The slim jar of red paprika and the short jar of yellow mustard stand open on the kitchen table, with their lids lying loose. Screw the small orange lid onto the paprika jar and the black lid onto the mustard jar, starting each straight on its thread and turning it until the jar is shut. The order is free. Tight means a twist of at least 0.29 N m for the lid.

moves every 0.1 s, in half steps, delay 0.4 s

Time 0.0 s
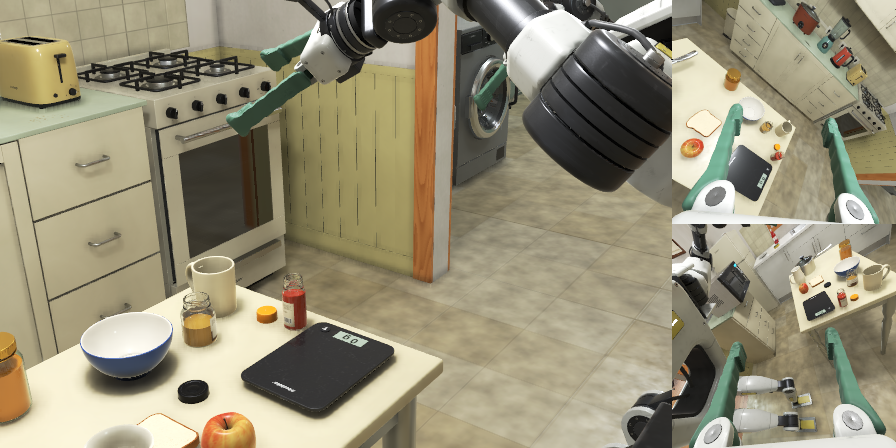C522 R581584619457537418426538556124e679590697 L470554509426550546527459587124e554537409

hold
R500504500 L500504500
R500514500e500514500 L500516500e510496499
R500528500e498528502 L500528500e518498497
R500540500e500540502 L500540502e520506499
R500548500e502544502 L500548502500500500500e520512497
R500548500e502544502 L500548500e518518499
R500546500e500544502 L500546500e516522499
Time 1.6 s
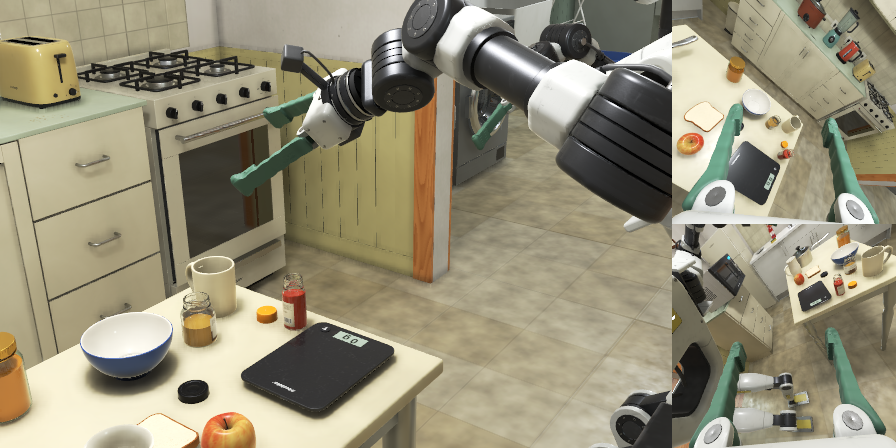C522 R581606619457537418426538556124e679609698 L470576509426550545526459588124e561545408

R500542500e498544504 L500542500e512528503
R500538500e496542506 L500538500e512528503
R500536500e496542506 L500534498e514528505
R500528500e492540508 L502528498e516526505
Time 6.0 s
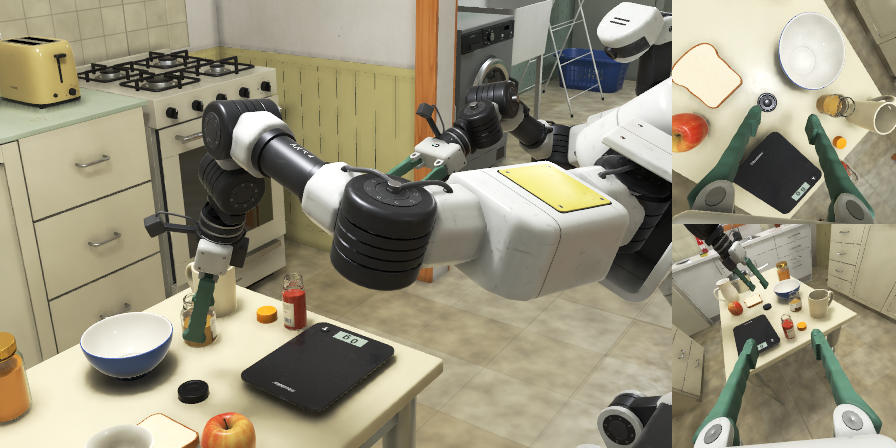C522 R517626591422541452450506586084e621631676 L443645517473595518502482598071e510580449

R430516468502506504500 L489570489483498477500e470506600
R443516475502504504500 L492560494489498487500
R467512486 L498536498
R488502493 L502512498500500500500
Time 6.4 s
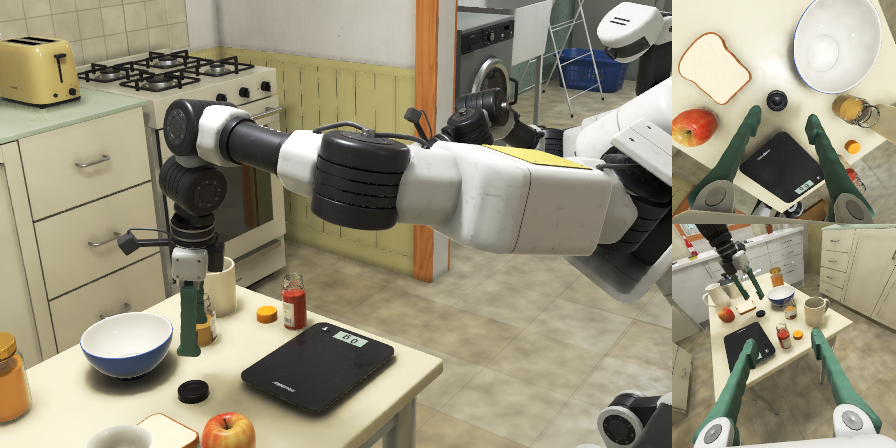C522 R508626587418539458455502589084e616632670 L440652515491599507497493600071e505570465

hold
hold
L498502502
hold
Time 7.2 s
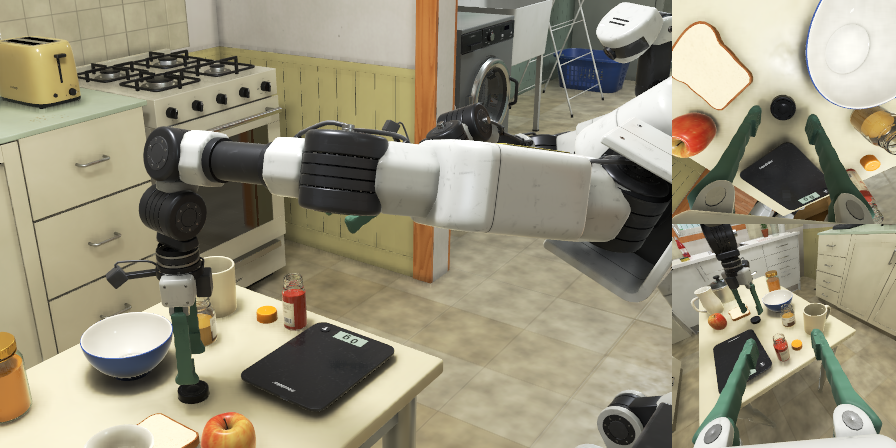C522 R497629582416537460457500590084e610633662 L439663514500600500496500600071e500573479

L500540498
L500540500
L500532500
L498522500
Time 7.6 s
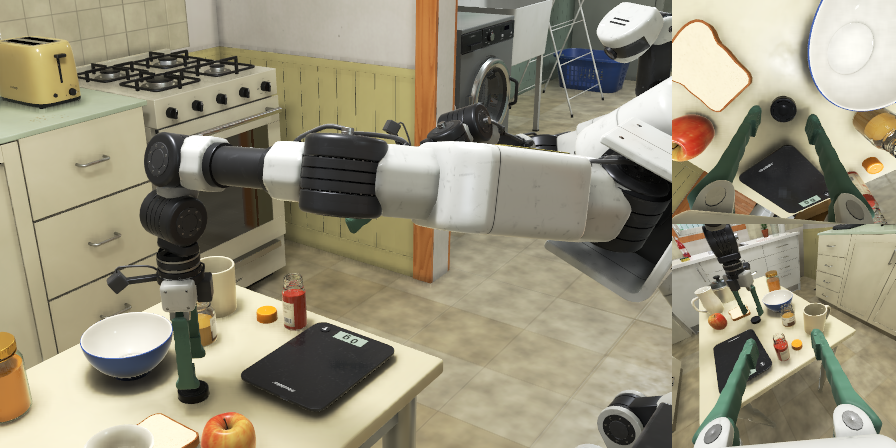C522 R498629582416537460457500590084e610633662 L439665513500600500496500600071e500574479

L498514500500500502464
L500506500
hold
hold
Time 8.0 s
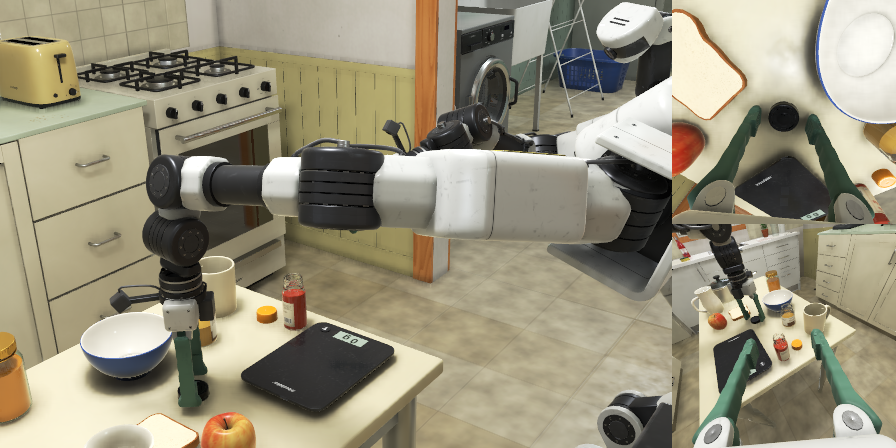C522 R497629582416537460457500590084e610633662 L439673513500600500496500600071e499578478

hold
hold
hold
hold
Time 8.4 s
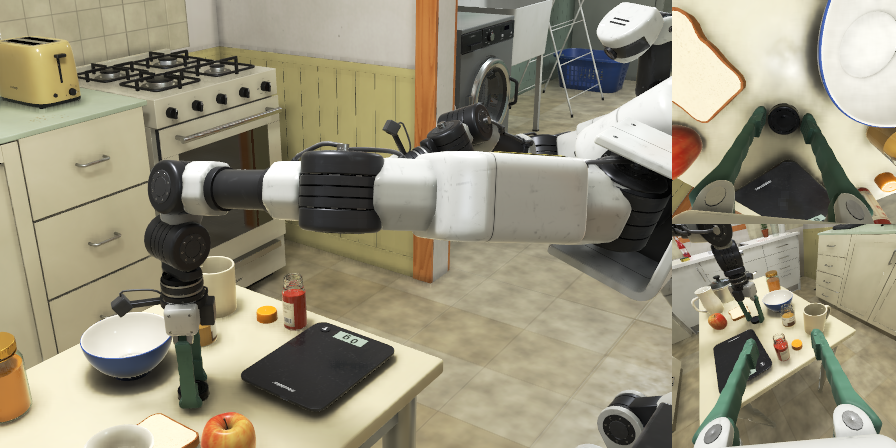C522 R498629582416537460457500590084e610633662 L439674513499600500496500600051e499579478

L500486500500488498500
L500468500498474498500
L500448508498450498500e501468518
L497436516500428500500e503464520
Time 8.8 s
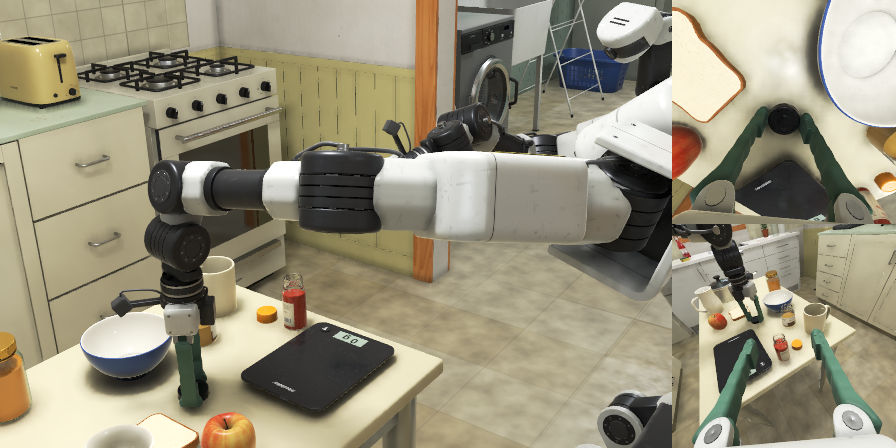C522 R498629582416537460457500590084e610633662 L439674513499600500496500600049e499579478

L493438526500416502500e501472524
L490450531500412502500e500474536
L492464538500412500500e499476544
L489470543502412502500e500484542
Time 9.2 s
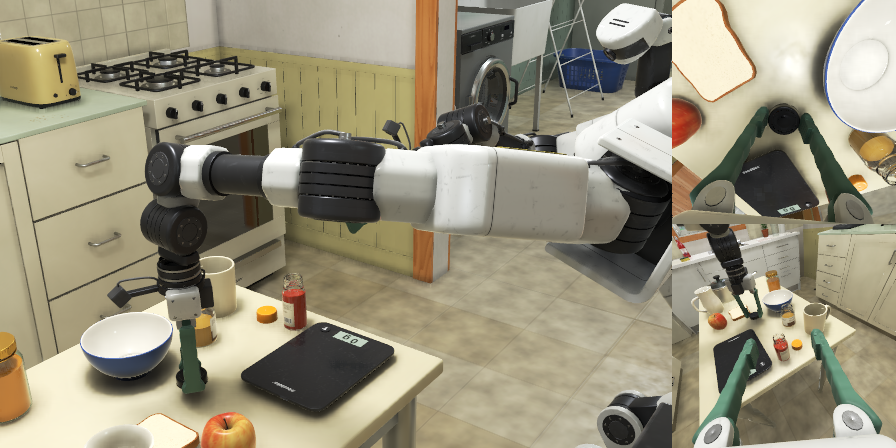C522 R498629582416537460457500590084e610633662 L439667514500600500469500595049e500576479

L489476545502410502500e499488546
L487482543502410502500e499490546
L487482545504412502500e501492548
L487484547504412502500e501496550
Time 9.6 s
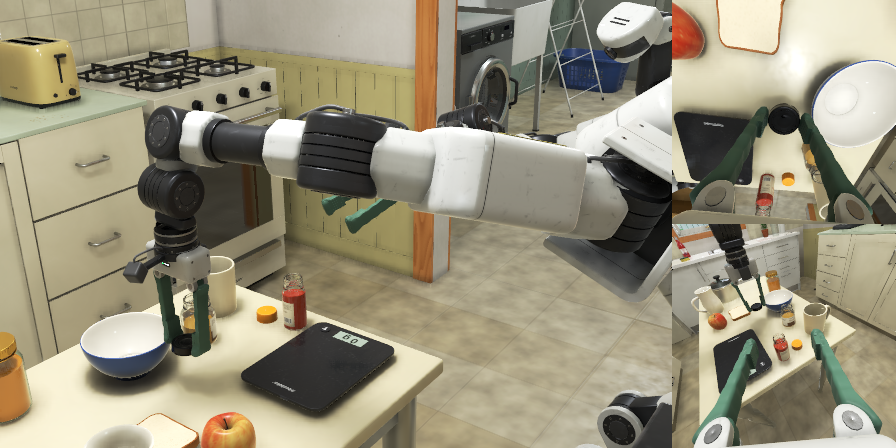C522 R497629582416537460457500590084e610633662 L437656521499600500418499557049e500570486

L487484547504410502500e503500556
L487484547504410502500e503500556
L489484547506410502500e507502556
Re500498500 L487484547506410500500e508500565
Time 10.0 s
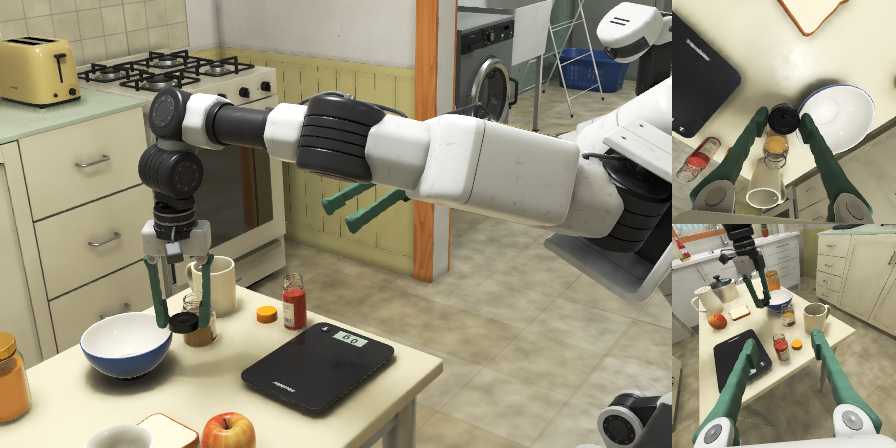C522 R497629582416537460457500590084e610633662 L434652531497600501400497494049e500568496

L487486547506412500500e512504575
L487488547506412500500e516512575
L487486545506416502500e514512567
L490494539506422502500e515514553
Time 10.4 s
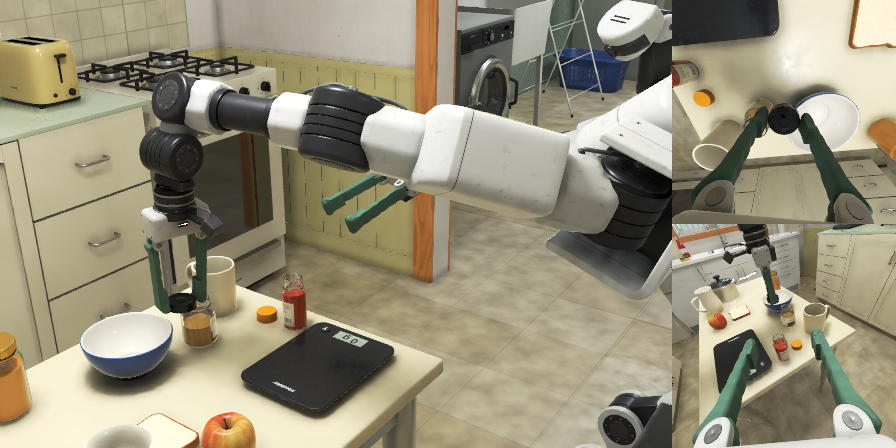C522 R497629582416537460457500590084e611632662 L432648541495600502426497433049e500568508

L490502529504442502500e510508533
L493512520504462500500e503506512
L495518510502482500500e500502496
L498516502502494500500e495498486
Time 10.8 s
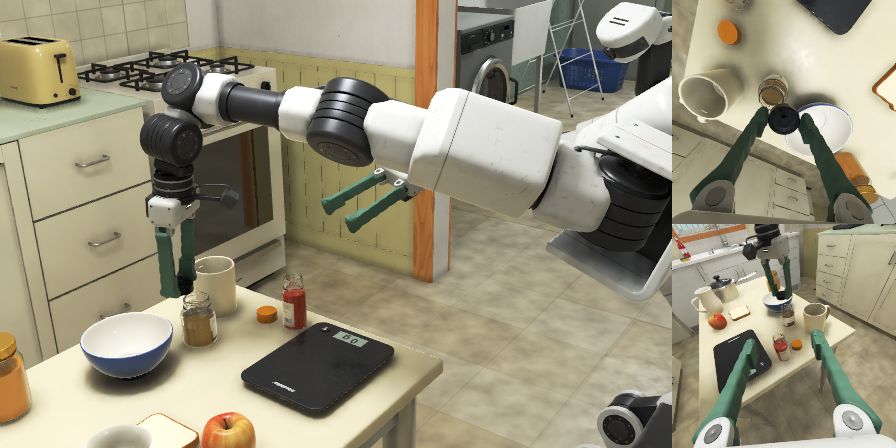C522 R497629582416537460457500590084e610632662 L429646551493600502480501402049e503570524

L498510500e497500490
Le498500496
hold
hold
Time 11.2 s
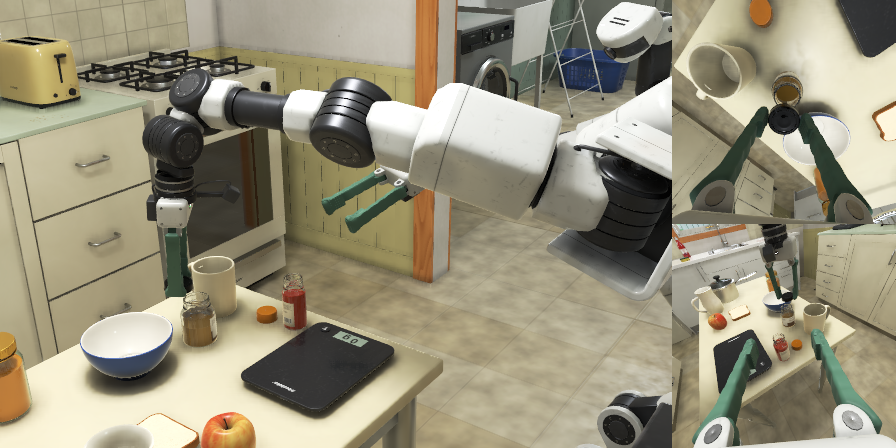C522 R497629582416537460457500590084e610632662 L428648555492600502504502400049e504571529

L512502499498500496500
L524504499496500492500
L532508502497500490500e502492502
L534512502497500490500
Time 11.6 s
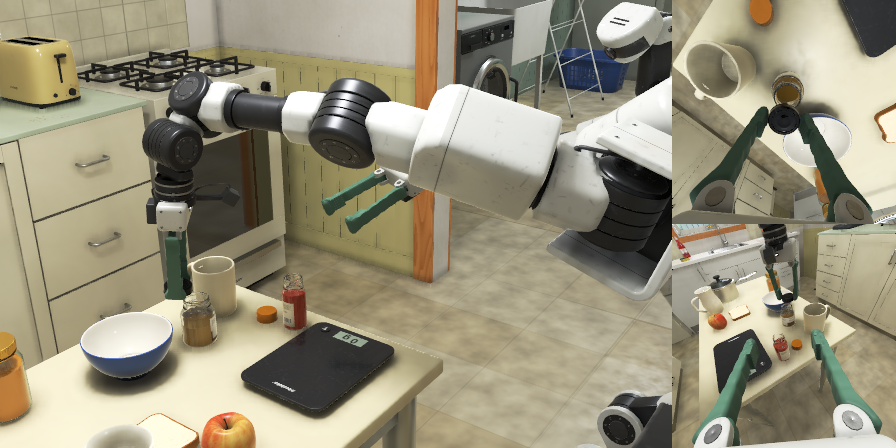C522 R497629582416537460457500590084e610633662 L428649555492600503505503400049e504571527

L524510499496500492500
L510510501e502500502
Le498496492
hold
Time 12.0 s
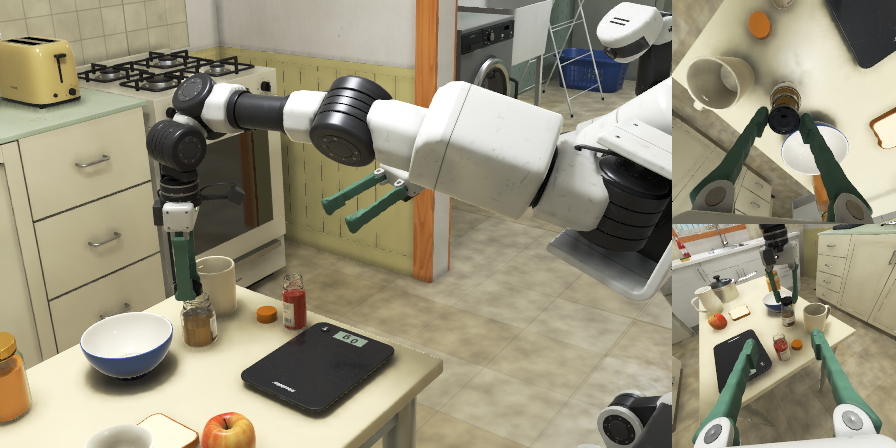C522 R497629582416537460457500590084e610633662 L432650555497600501505501400049e504570528

L500498500
hold
hold
L498504500
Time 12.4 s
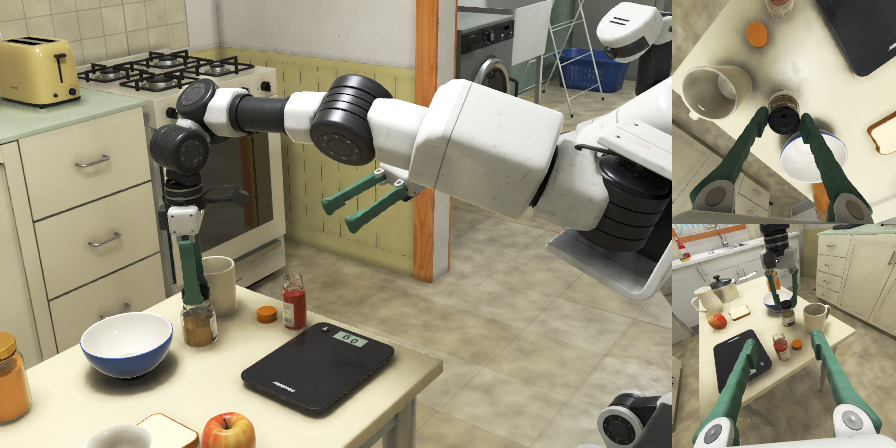C522 R497629582416537460457500590084e610633662 L435652555501600499505499400049e505570528

L500508500
L500510500
L500508500
L500508500
L500508500
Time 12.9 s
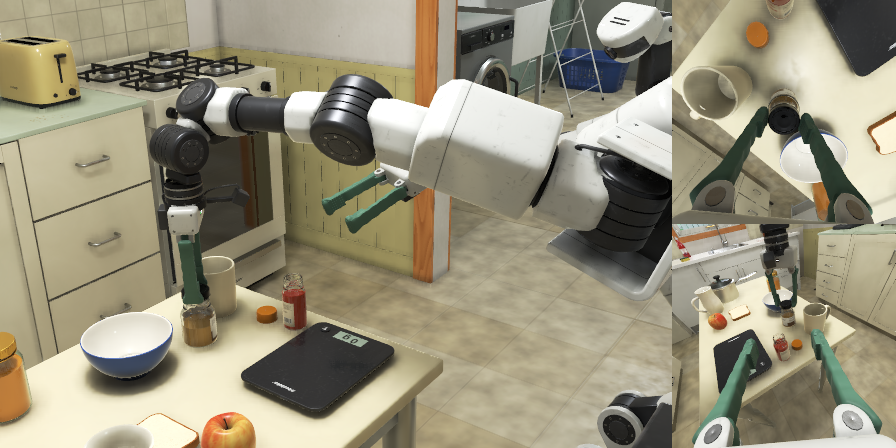C522 R498629582416537460457500590084e610633662 L435652555500600500505500400049e504570529

L500510500
L500508500
L500510500
L498502500
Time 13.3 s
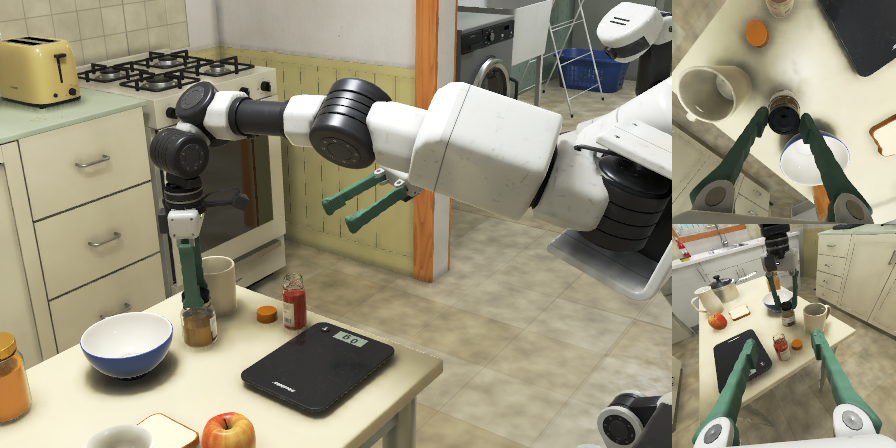C522 R498629582416537460457500590084e610633662 L435654555501600500505499400049e504571528

L500502500500500500500
hold
hold
hold
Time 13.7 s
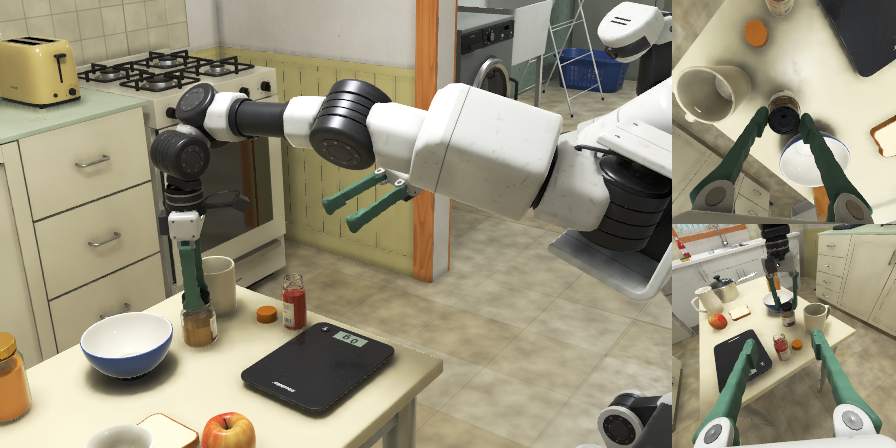C522 R498629582416537460457500590084e610633662 L435655555500600500505500400049e504572528

hold
L500504500500522500500
L500506500500546500500
L498508500500570500500
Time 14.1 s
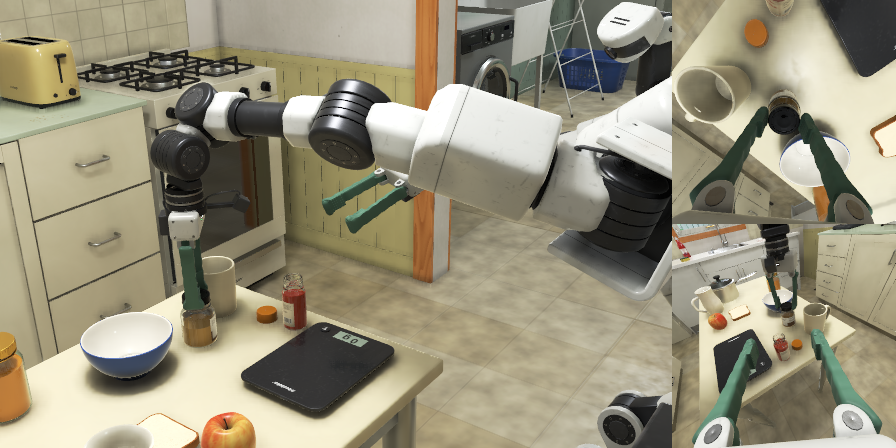C522 R498629582416537460457500590084e610633662 L435655555500600500505500400049e504571527

L498508500500588500500
L498508500500598500500
L498508500500600500500
L498508500500600500500
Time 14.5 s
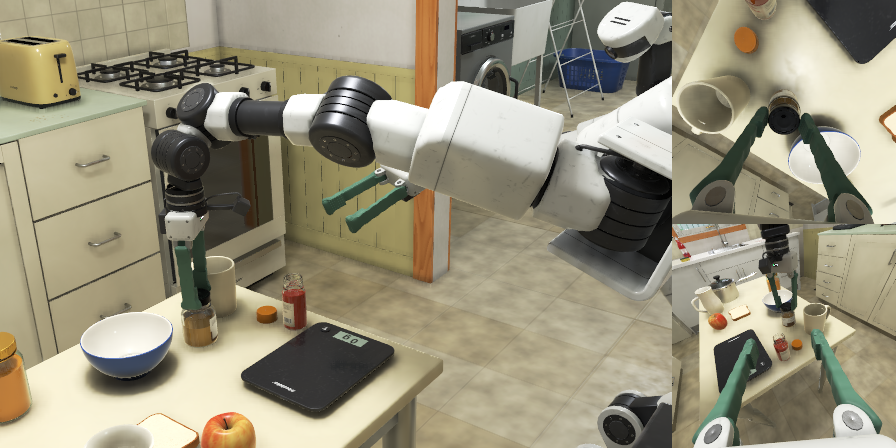C522 R498629582416537460457500590084e610633662 L435655555500600500483500401049e504570527

L498508498500600500500
L498508500500598500500
L498508500500596500500
L498508500500596500500
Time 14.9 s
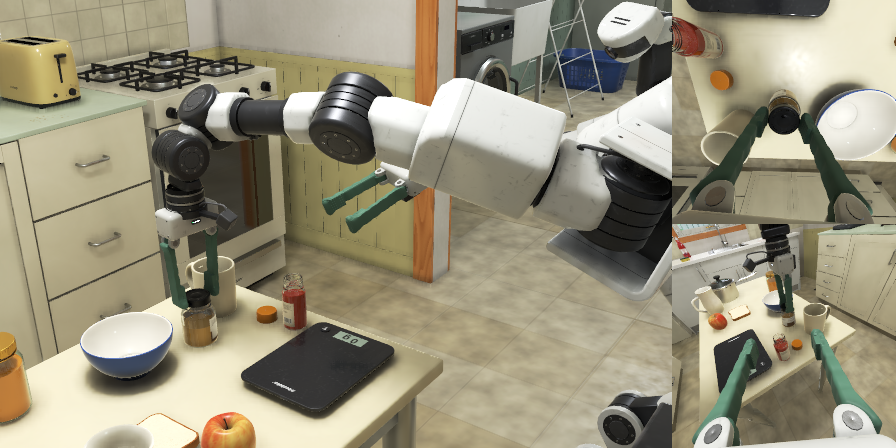C522 R498629582416537460457500590084e610633662 L435655555500600500423500436049e504569526

L498508498500598500500
L498508498500598500500
L496508500500598500500
L496508500500596500500
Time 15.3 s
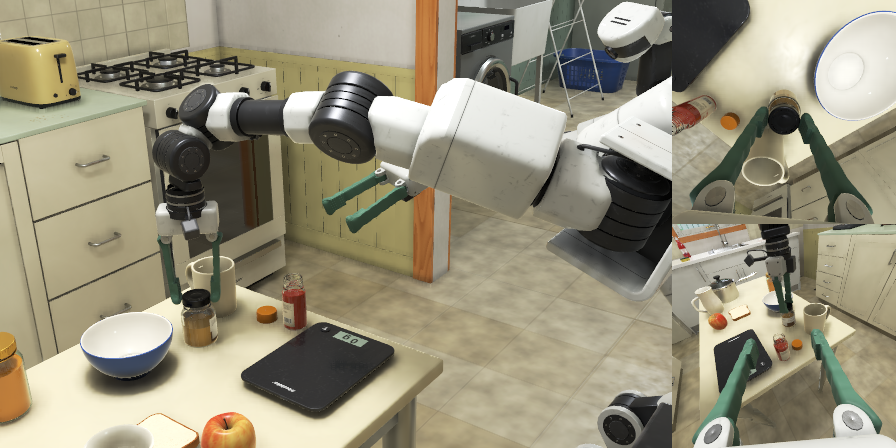C522 R498629582416537460457500590084e610633662 L435655555500600500400500502049e504568525

L498508500500596500500
L498508500500598500500
L498508500500598500500
L498508502500598500500
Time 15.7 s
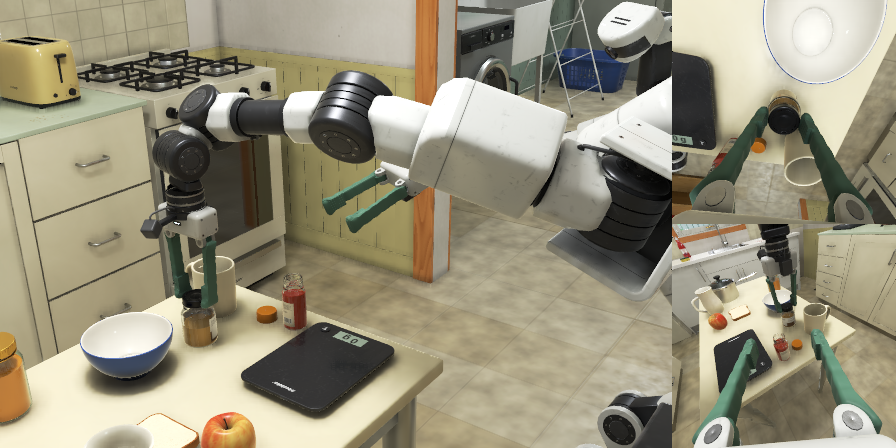C522 R498629582416537460457500590084e610633662 L435655555500600500426500567049e504568525

L498508502500598500500
L500508502500596500500
L500508500500592500500
L500508500500584500500
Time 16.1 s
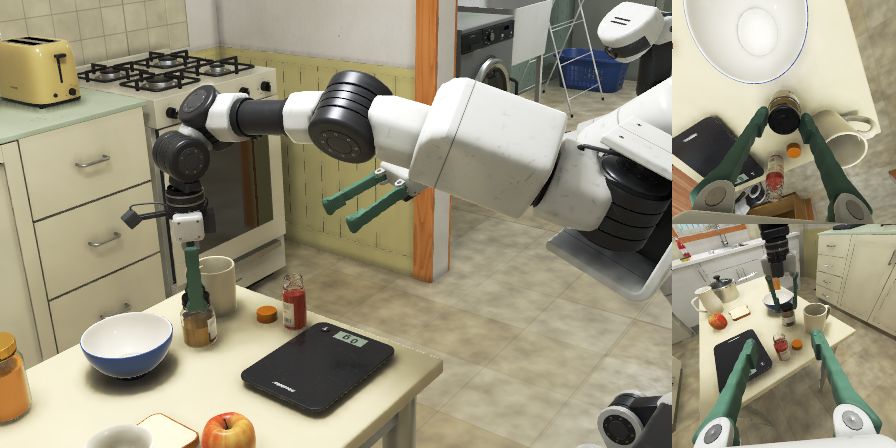C522 R498629582416537460457500590084e610633662 L435655555500600500488500599049e504568525

L500508498500566500500
L498508498500534500500
hold
L498508500498502500500
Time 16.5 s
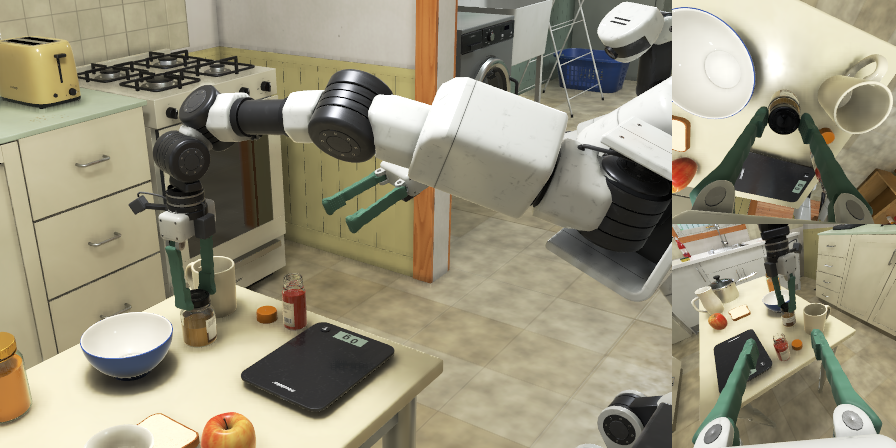C522 R498629582416537460457500590084e610633662 L435655555499600500547500588049e504567524

hold
L498508498
L500502498
L502486496500496500500
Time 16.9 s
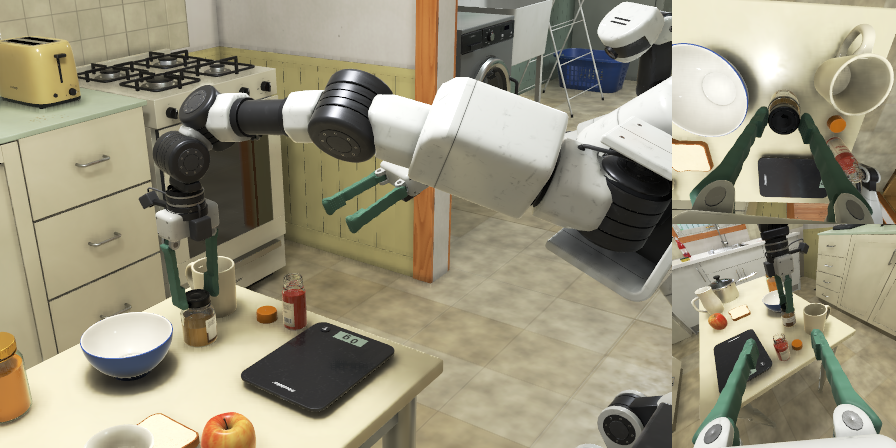C522 R498629582416537460457500590084e610633662 L435655555500600501571500571049e504567524

L506460496500490500500e504484500
L512424497502482502500
L524404499502476502500
L536402506500468500500
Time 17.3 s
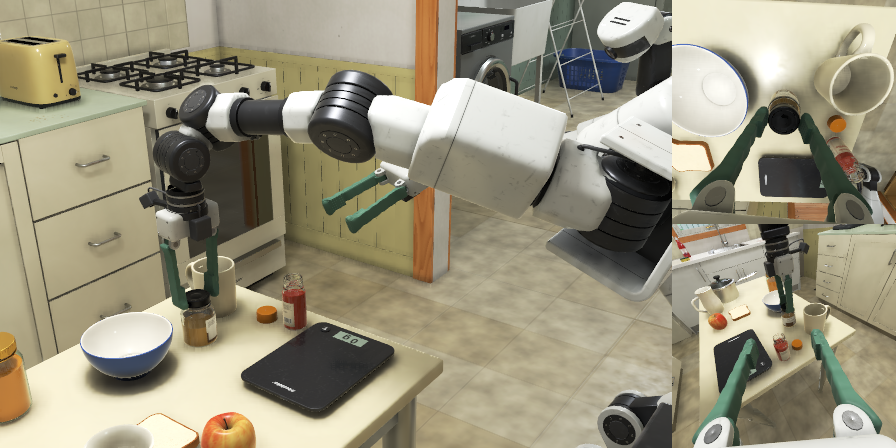C522 R498629582416537460457500590084e610633662 L435655555500600500571500571049e504568524

L547416519498460496500e528442508
L558442533498454496500e526444501
R496502498 L572464542498452496500e517458483
R486504493 L586478541500452498500e506466460
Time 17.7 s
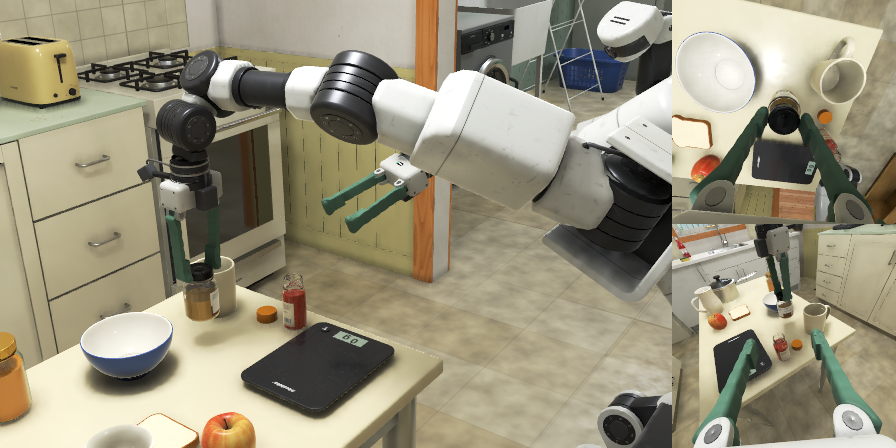C522 R498629582416537460457500590084e611632662 L439639555498600501559500580049e505560521

R469512484 L594482539500452498500e507468452
R449522477 L596482538500452498500e510470461
R441526473 L596484540500454498500e510478473
R445524477 L594486537500456498500e509482482
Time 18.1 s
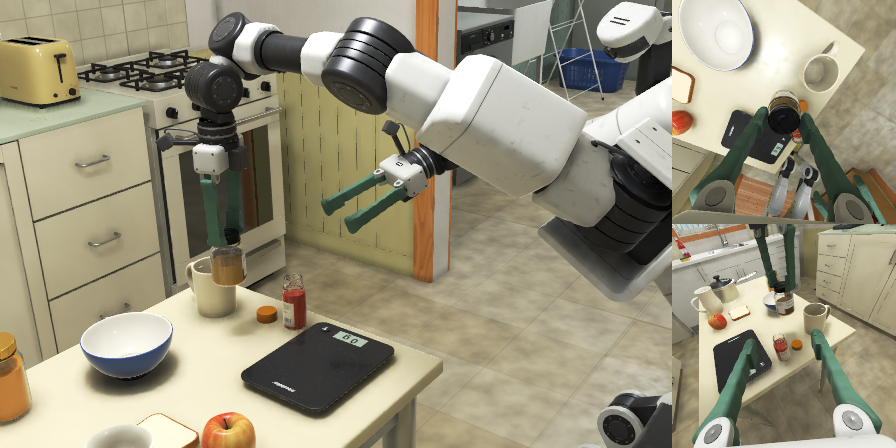C522 R497629582416537460457500590084e610633662 L452628562500600500529500596049e510549519

R457520480 L582488533500460498500e510482493
R471512486 L559490523502470498500e512480499
R482506491500500500460 L535494514500482496500e512484501
R492504498500500500460 L516498507e508490502
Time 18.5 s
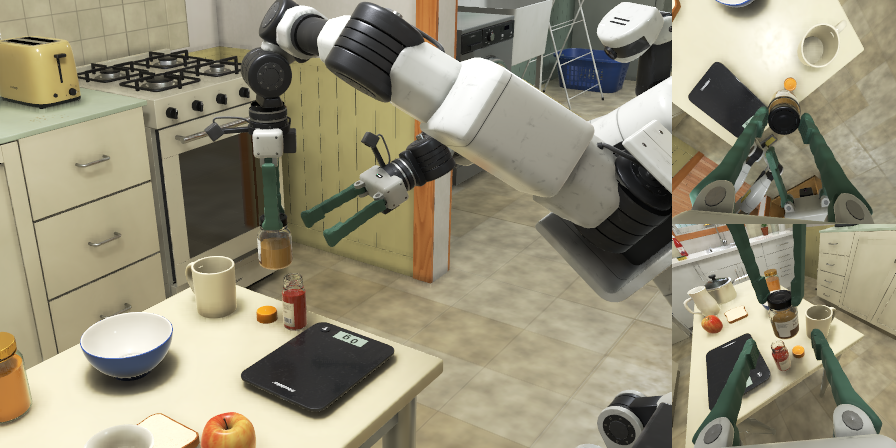C522 R486634577417538460457500590084e606632656 L472625571499600499495500600049e512543511

R498502500500500500460
R500502500500502500466 L500500500500500500500
L500498500
hold
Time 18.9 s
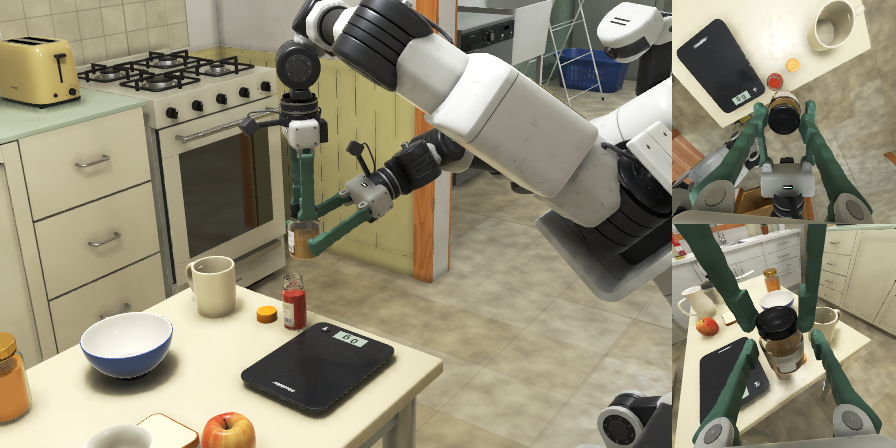C522 R480636574417538460457500590080e602631651 L483623575500600500476500597049e514539510

hold
hold
L500498500500522500500
L500498500500548500500
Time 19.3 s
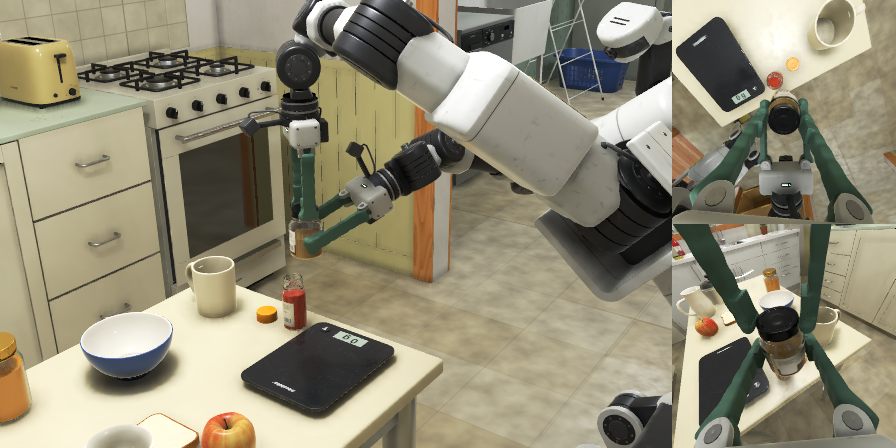C522 R480636574416538460457500590056e602631650 L483623575500600500476500597049e514538510

L502498500500564500500e500500498
L502500500500572500500
L500500500500574500500e498502498
L500498500500574500500
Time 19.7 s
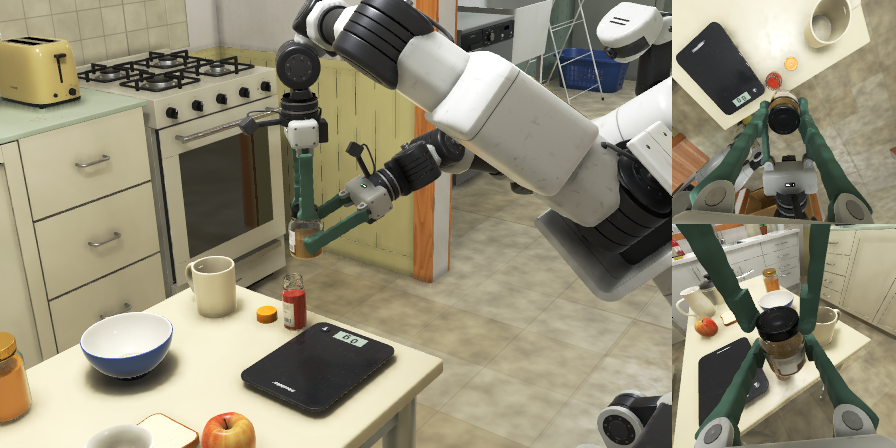C522 R480636574416538461457500590056e602631650 L483623575500600500487500599049e515538510

L500498500500572500500
R502500500500498500500 L502500500500568500500e498504498
L502498500500556500500
L500500500500546500500
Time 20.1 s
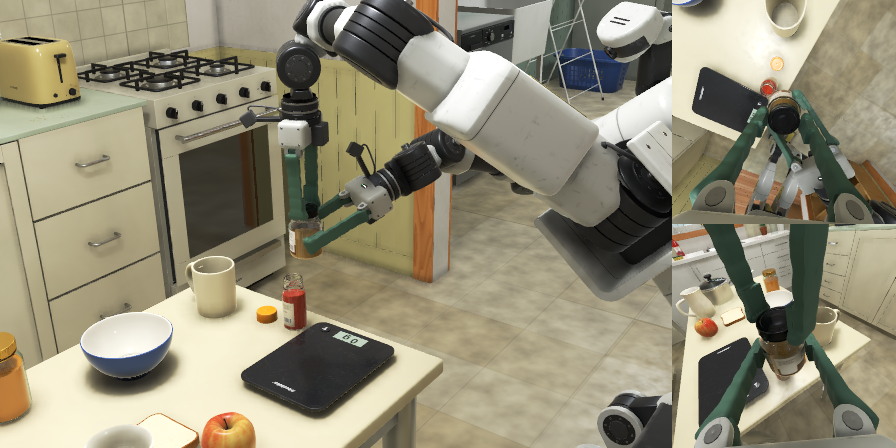C522 R480636574416538461458500591056e603631650 L483623575500600500538500592049e514538510

L500498500500536500500
L500498498500530502500
L500498498500522502500
hold
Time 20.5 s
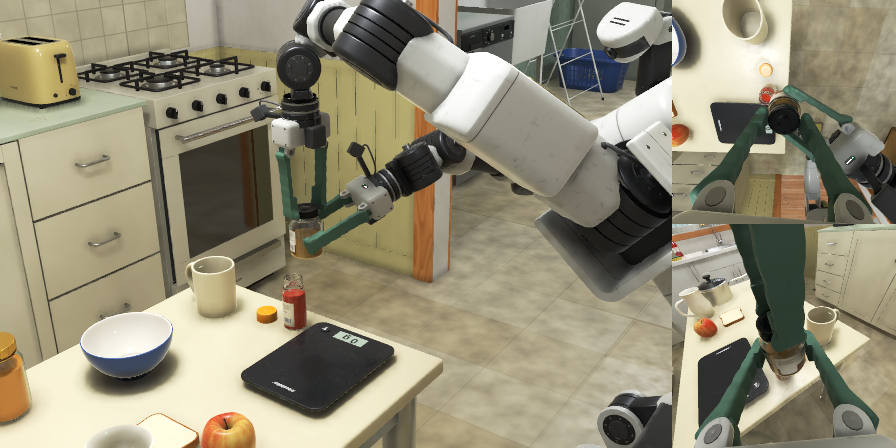C522 R480636574416537462459500591056e603631650 L483623575500600500574500567049e514538510

hold
hold
R502500500500494500528 L500498500
hold
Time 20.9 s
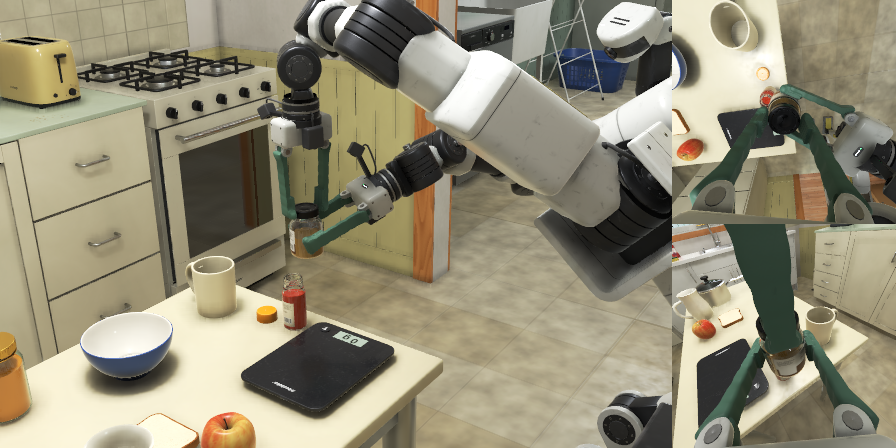C522 R480636574415537463460500592056e603631650 L483623575500600500583500556049e515538510

hold
hold
hold
hold
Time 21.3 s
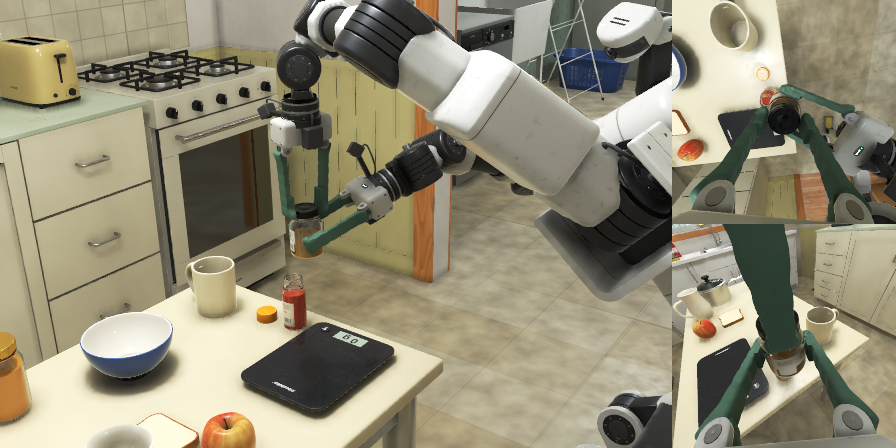C522 R480636574415538462459500591056e602631650 L483623575500600500583500556049e515538510

R504498500 L492500498500502500500
R512494505 L480500491500506500500
R525488511 L457502482500514500500
R541482520 L429502472500522500500
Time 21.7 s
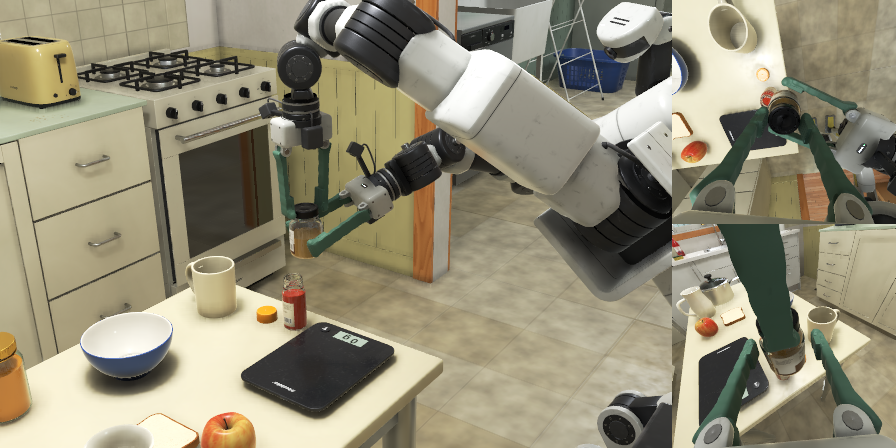C522 R481636574416538460457500590084e603631651 L483623575500600500584500554049e515537510

R551478523 L412504465500528500500
R553476527 L404506462500532500500
R543480520 L408504463500530502500
R527488512 L422504469500526502500
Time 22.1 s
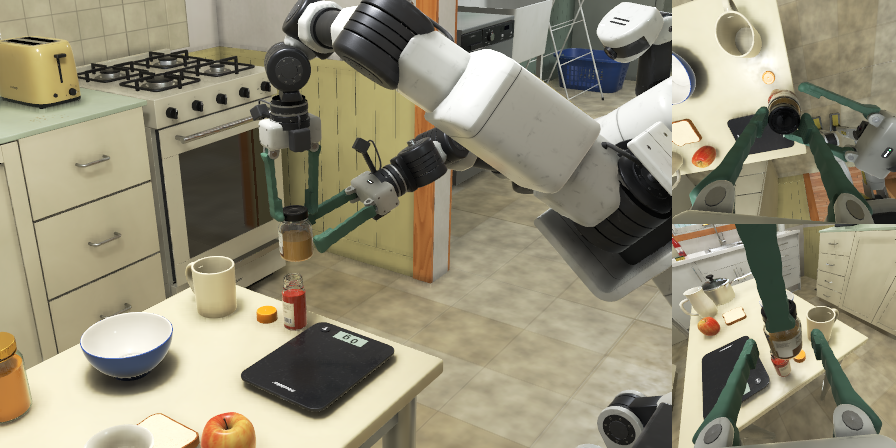C522 R483635575416537460457500590084e604631653 L479624573500600500587500549049e515538510

R516492507 L433502474500522504500
R510494505 L437508472500522504500
R506498502 L436520464500528504500
L438544460500530502500e471570522
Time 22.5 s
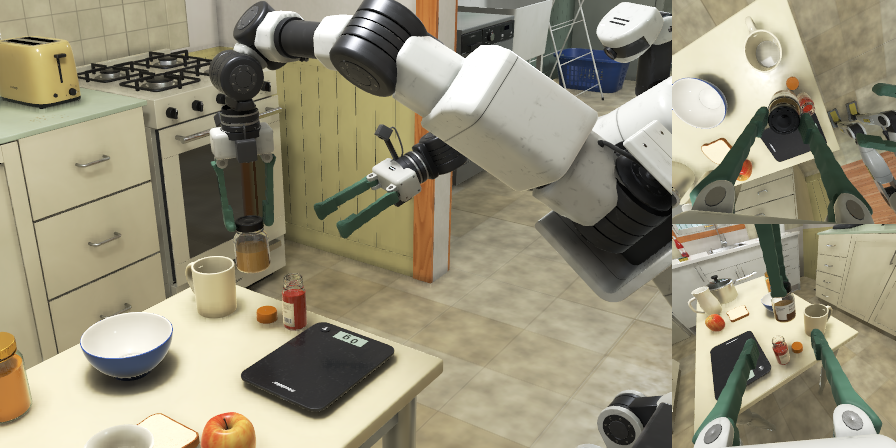C522 R494630580416537460457500590084e609632660 L457625564501600500596499527049e513541516

L454572471500524500500e470568506
L469590488498518500500
R500498500 L476590503498514500500
L480576507500510500500
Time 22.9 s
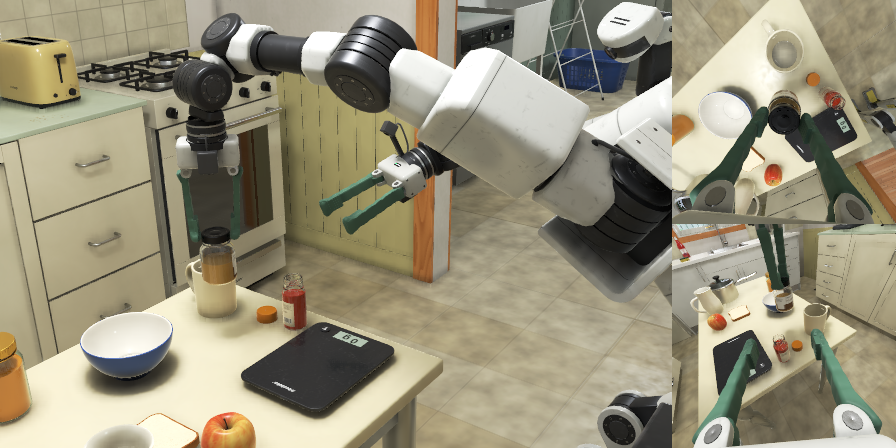C522 R496629581416537460457500590084e610632662 L446627559499600500599501511049e511549522

L488560505
R500500500 L496542502500504502500
L500524500
L502510500
